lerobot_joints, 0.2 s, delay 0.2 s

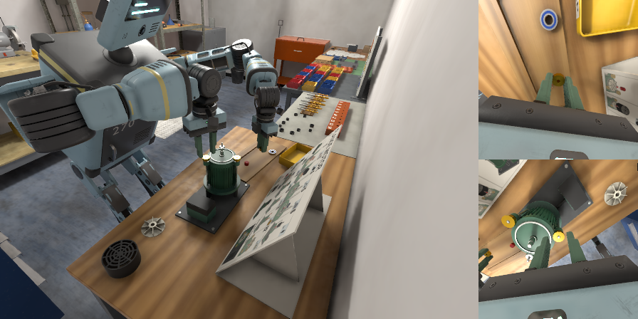R joints 138 21 -94 97 -72 91 -77, 476 -53 196, -1 0 -100, -46 -89 0, 32. L joints 139 37 -118 94 -75 74 107, 549 219 85, 0 -1 -100, 83 -56 0, 22. Torso joints 379. Base. Camera 821 -518 579, -37 73 -58, 88 47 4
{"right_j1.pos": 137.7, "right_j2.pos": 21.1, "right_j3.pos": -93.7, "right_j4.pos": 97.5, "right_j5.pos": -72.0, "right_j6.pos": 90.9, "right_j7.pos": -76.8, "right_grip.pos": 29, "left_j1.pos": 138.6, "left_j2.pos": 37.4, "left_j3.pos": -117.7, "left_j4.pos": 94.1, "left_j5.pos": -74.9, "left_j6.pos": 73.7, "left_j7.pos": 106.7, "left_grip.pos": 20, "t1.pos": 379.3, "forward.pos": 0.0, "left.pos": 0.0, "turn_left.pos": 0.0}

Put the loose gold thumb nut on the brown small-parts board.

{"right_j1.pos": 137.7, "right_j2.pos": 21.3, "right_j3.pos": -93.7, "right_j4.pos": 97.8, "right_j5.pos": -72.2, "right_j6.pos": 90.7, "right_j7.pos": -76.8, "right_grip.pos": 29, "left_j1.pos": 133.8, "left_j2.pos": 36.5, "left_j3.pos": -119.6, "left_j4.pos": 93.5, "left_j5.pos": -78.5, "left_j6.pos": 68.8, "left_j7.pos": 105.1, "left_grip.pos": 14, "t1.pos": 379.1, "forward.pos": -0.1, "left.pos": -0.1, "turn_left.pos": 0.0}
